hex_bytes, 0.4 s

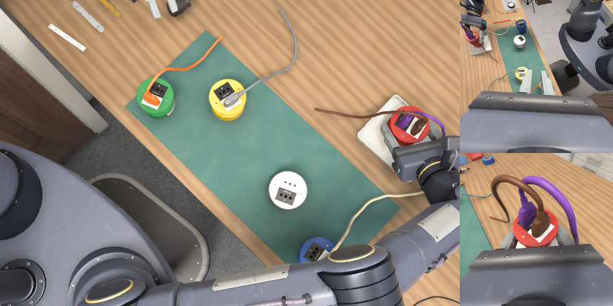R 344 974 252, -17 56 81, 98 -1 22, 69. L -104 715 375, 26 69 -67, -93 0 -36, 17. Camera 1034, 0 98 20, 100 0 0

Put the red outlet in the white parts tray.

6E086786A800800800756800800800800800800D89
